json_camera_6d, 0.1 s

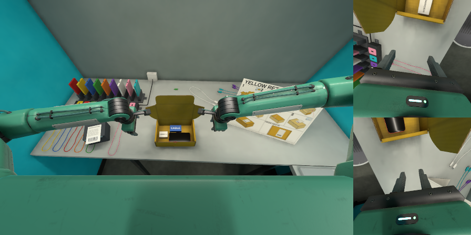R 193 38 667, 0 34 94, -1 -94 34, 35. L -213 41 666, 0 34 94, 1 94 -34, 86. Base. Head 0 55. Camera 733, 0 -57 -82
{"right": {"position": [0.193, 0.038, 0.667], "rotation": [-1.000, 0.011, -0.007, -0.013, -0.939, 0.342], "gripper": 0.035}, "left": {"position": [-0.213, 0.041, 0.666], "rotation": [1.000, -0.008, 0.005, 0.010, 0.941, -0.339], "gripper": 0.086}, "base": [0.000, 0.000, 0.000], "head": [0.001, 0.962]}

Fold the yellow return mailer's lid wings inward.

{"right": {"position": [0.193, 0.037, 0.668], "rotation": [-1.000, 0.009, -0.011, -0.012, -0.938, 0.347], "gripper": 0.035}, "left": {"position": [-0.213, 0.041, 0.667], "rotation": [1.000, -0.013, 0.003, 0.013, 0.939, -0.344], "gripper": 0.086}, "base": [0.000, 0.000, 0.000], "head": [0.001, 0.961]}
